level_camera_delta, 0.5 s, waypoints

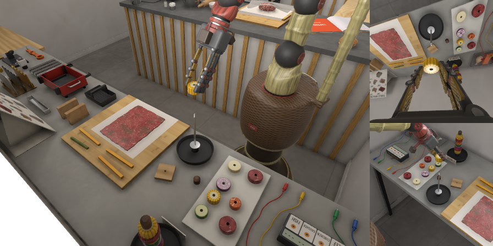R 17 410 636, -39 87 -31, 63 1 -77, 46. Base. Camera 759, -3 68 73, 100 4 0

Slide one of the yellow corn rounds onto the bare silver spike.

R500645498500500500496 B500500500
